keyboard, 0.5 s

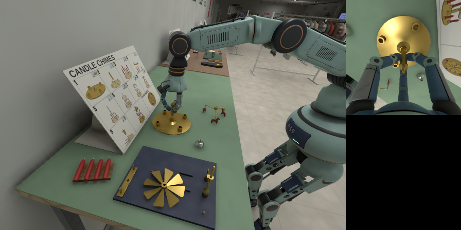R 29 347 583, 0 100 0, -43 0 90, 13, tips 0 -14 147, 13 8 146, -12 7 146. Base. Camera 423, 4 55 84, 100 -8 0

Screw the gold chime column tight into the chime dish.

> s1 e3 z4 thumb 0 -13 5 index 13 8 5 middle -12 9 6
